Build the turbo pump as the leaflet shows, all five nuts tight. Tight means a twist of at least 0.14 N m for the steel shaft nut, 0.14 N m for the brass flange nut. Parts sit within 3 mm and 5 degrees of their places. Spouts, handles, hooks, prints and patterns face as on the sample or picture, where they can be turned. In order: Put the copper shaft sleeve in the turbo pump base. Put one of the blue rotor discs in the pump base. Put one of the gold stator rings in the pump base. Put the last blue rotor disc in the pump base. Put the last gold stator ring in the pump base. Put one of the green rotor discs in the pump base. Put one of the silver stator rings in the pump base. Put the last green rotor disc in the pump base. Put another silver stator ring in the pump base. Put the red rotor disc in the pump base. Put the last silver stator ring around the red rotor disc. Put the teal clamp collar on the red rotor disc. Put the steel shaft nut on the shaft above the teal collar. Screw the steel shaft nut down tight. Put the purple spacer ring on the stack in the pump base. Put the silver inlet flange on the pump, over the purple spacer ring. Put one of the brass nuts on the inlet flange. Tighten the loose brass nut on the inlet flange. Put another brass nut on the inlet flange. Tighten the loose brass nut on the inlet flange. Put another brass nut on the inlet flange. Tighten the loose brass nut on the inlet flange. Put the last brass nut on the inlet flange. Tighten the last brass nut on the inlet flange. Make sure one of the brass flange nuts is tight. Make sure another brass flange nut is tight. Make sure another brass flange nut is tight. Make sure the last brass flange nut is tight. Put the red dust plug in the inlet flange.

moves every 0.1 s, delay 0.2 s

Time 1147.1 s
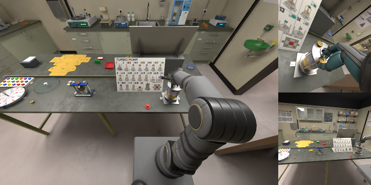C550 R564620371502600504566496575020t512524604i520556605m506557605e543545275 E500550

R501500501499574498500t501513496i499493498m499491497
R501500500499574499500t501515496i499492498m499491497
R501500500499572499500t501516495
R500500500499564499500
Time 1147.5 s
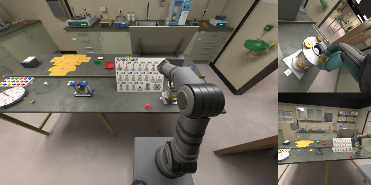C550 R564620371504600501600496507020t513523604i520555605m506556605e541550292 E500550

R500500500499553499500
R500500499499534499500
R500500499500517500500t501514496i499493498m500492497
Rt500511497i499495499m500494498
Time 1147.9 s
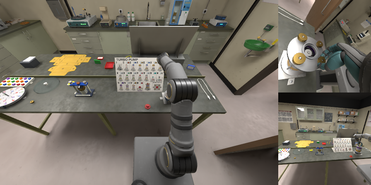C550 R564620371504600497577495436019t513523604i520555605m505555605e540563310 E500550

Rt500512497i499494499m500493498
hold
Rt500511497i499495499m499494498
R500500499500498500500t500506499i499498499m500497499
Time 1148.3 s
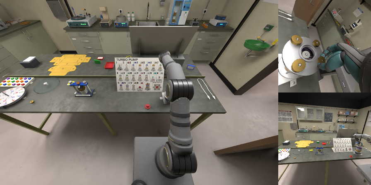C550 R564620371503600496566495425020t513522604i521555605m506555605e541566313 E500550

Rt500501500i500501500m500501500
R500499499500496500500t500499500i500501500
R500498500500493500500t500499500i500502500m500502500
R500497500500483500500t500498500i500502500m500502500
R500497500500471500500t500497500i500504500m500504500
R500497500500455500500t499495500i500505500m500504500
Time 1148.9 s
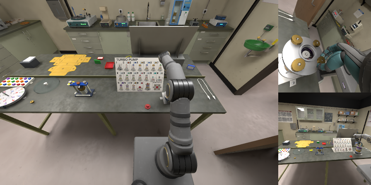C550 R564620371504600496569495427024t514520605i521556605m506557605e541565312 E500550

R501498499500442500500t499497500m500504500
R501498499500432500500
R500499499500428500500
R500499499500426500500
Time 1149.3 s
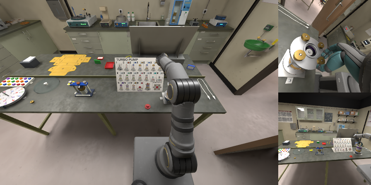C550 R564619371505600498593495462032t513517605i521561605m506561605e540557303 E500550

R499500499500426500500
R500500499500432500500
R500500499500441500500
R501500500500450501500
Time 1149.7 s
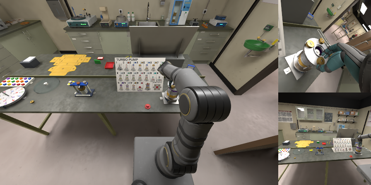C550 R564619371504600502590495543033t513516605i521562605m506562605e542547283 E500550

R501500501501455501500
R502499501501459501500
R502499501501461500500
R502499501501463499500
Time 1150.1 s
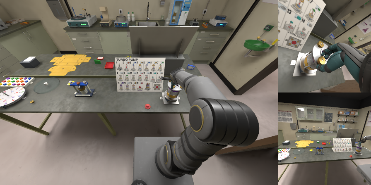C550 R563620371502600503547496588033t513516605i521562605m506562605e543545273 E500550

R501499501500460500500
R501499502501455500500
R500499502501448501500
R500499503502440501500
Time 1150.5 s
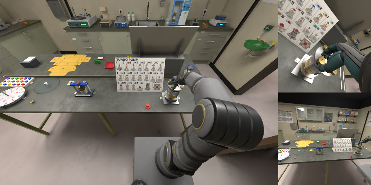C550 R564620370501600504506496600033t513516605i521562605m506562605e545545273 E500550

R500499502501433501500
R500499502501429501500
R500500501501427500500
R501500500500426500500
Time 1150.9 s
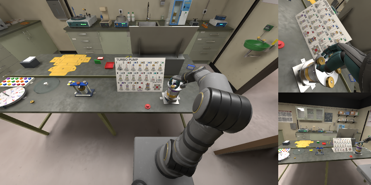C550 R564619371498600504445496584033t513516605i521562605m506562605e550547283 E500550

R501500500500426500500
R501501500499432501500
R500503500499441501500
R500503500499459501500
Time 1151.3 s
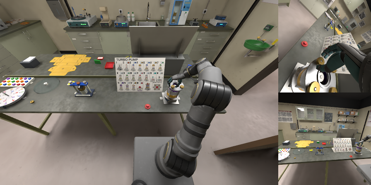C550 R564619371496600501401496515033t513516605i521562605m506562605e559558301 E500550

R500502500500477500500
hold
hold
Rt499499500
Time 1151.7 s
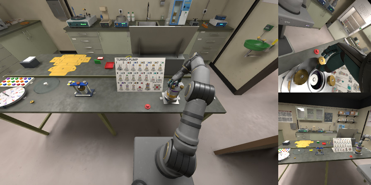C550 R564620371495600498408495461033t513517605i521562605m506562605e562570312 E500550

hold
Rt499504500i499496500m500496500
Rt499505500i499495500m500495500
Ri500495500m500495500
Rt500505500i500496500m500496500
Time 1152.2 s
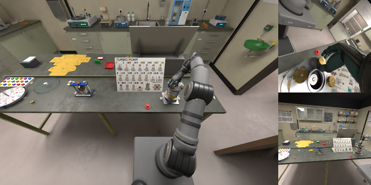C550 R564620371496600498409495459030t513518604i520560605m506561605e561571313 E500550

R499500500i500499500m500499500
Rt501509498i499496499m499496499
Rt501515495i499493498m499494497
Rt501516495i499493498m499493497
Rt501517495i499492498m500492497
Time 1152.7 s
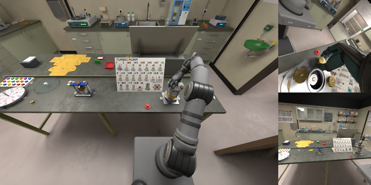C550 R564620371496600498409495459023t513522605i520556605m505557605e561571313 E500550

R499499500500502500500i499492498
R499499500500503500500
R500500500500506500500
R500500500500511500500
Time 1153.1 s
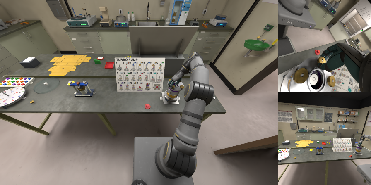C550 R564620371496600498409495459020t513523604i520555605m505556604e561570312 E500550

R500500500500523500500
R500500500500538500500
R499500500500554500500
R499500500500565500500
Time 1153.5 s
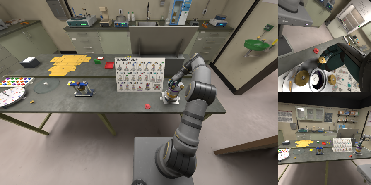C550 R564620371496600499405495470020t513523604i520555605m505555604e561568310 E500550

R499500500500571500500
R500500500500573500500t501515495i499493498m500494498
R500500500500573500500t501515496
R500500500500571500500i499494499
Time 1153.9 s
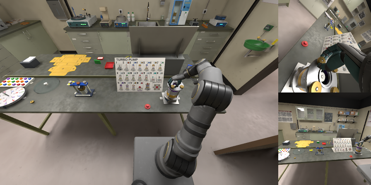C550 R564620371496600502407495536020t513523604i520555605m505555604e557555297 E500550

R500500499501564500500t501514496
R500500499500557499500m500494498
R500501499500550499500t502511497i499495498m500495498
R500500500500544499500t502509498m500495499
